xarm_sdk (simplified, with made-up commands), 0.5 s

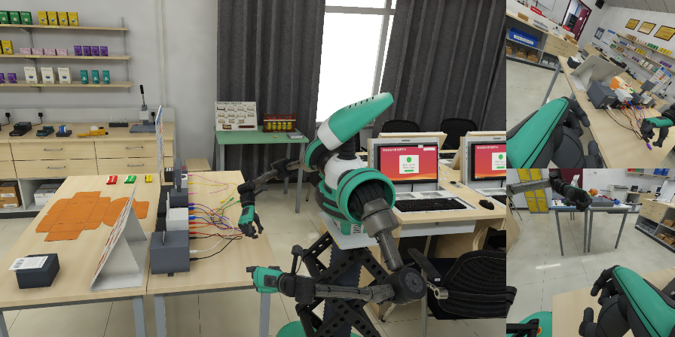R 349 -46 131, -44 28 -86, 55 84 -1, 10, tips 17 29 106, 18 65 108, 6 43 74, -10 40 66, -22 39 60. L 392 288 216, -14 -91 -40, -99 14 1, 14, tips 17 -27 107, 17 -67 108, 7 -43 75, -10 -41 66, -22 -39 60. Base. Camera 599 1270 934, -15 -93 -35, -99 15 3
right.set_servo_cartesian([348.8, -45.9, 131.1, -179.6, -31.1, 146.5])
right.set_gripper_position(88)
right.move_thumb(17.2, 29.1, 106.3)
right.move_index(17.6, 65.2, 108.1)
right.move_middle(6.3, 43.0, 74.3)
right.move_ring(-9.9, 40.3, 66.2)
right.move_little(-21.5, 38.7, 59.6)
left.set_servo_cartesian([392.1, 287.8, 216.5, 177.9, -66.3, -96.4])
left.set_gripper_position(122)
left.move_thumb(16.8, -26.5, 106.7)
left.move_index(17.2, -67.1, 107.5)
left.move_middle(6.5, -43.5, 74.5)
left.move_ring(-9.7, -40.7, 65.8)
left.move_little(-21.7, -39.2, 59.8)
base.move(0.0, 0.0, 0.0)

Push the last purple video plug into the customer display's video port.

right.set_servo_cartesian([348.8, -47.2, 131.1, -179.7, -31.2, 146.5])
right.set_gripper_position(90)
right.move_thumb(17.1, 28.7, 106.6)
right.move_index(17.6, 65.1, 108.0)
right.move_middle(6.3, 43.1, 74.5)
right.move_ring(-9.9, 40.4, 66.3)
right.move_little(-21.3, 38.6, 59.7)
left.set_servo_cartesian([392.1, 286.4, 216.9, 177.9, -66.2, -96.4])
left.move_thumb(17.2, -26.2, 106.9)
left.move_index(17.1, -67.0, 107.5)
left.move_middle(6.5, -43.5, 74.7)
left.move_ring(-9.7, -40.7, 65.3)
left.move_little(-21.6, -39.2, 59.9)
base.move(0.0, -126.4, 0.0)
